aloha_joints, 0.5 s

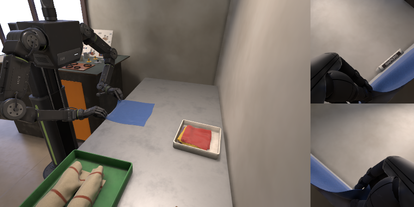R joints 4 42 -79 102 -98 -59 124, 344 -71 810, 76 30 -57, 53 22 82, 12, tips 12 27 104, 18 52 105, 3 52 105, -11 52 102, -23 54 92. L joints 21 55 -101 106 -92 -69 133, 337 155 811, 72 -31 -62, -57 24 -79, 0, tips 12 -35 106, 18 -43 106, 2 -39 106, -11 -38 102, -23 -39 92. Torso joints 781. Base. Camera 852 -856 1383, -21 85 -48, 97 25 3
[0.367, 0.967, -1.759, 1.846, -1.601, -1.203, 2.328, 0.00, 0.012, -0.035, 0.106, 0.018, -0.043, 0.106, 0.002, -0.039, 0.106, -0.011, -0.038, 0.102, -0.023, -0.039, 0.092, 0.077, 0.725, -1.379, 1.779, -1.707, -1.037, 2.165, 0.15, 0.012, 0.027, 0.104, 0.018, 0.052, 0.105, 0.003, 0.052, 0.105, -0.011, 0.052, 0.102, -0.023, 0.054, 0.092, 0.781, 0.000, 0.000, 0.000]

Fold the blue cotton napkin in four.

[0.367, 0.967, -1.759, 1.846, -1.601, -1.202, 2.327, 0.00, 0.015, -0.064, 0.093, 0.016, -0.026, 0.098, 0.004, -0.032, 0.102, -0.011, -0.038, 0.102, -0.023, -0.040, 0.092, 0.072, 0.735, -1.377, 1.798, -1.691, -1.030, 2.156, 0.00, 0.013, 0.035, 0.104, 0.018, 0.041, 0.105, 0.003, 0.041, 0.105, -0.011, 0.040, 0.102, -0.023, 0.044, 0.092, 0.781, 0.000, 0.000, 0.000]
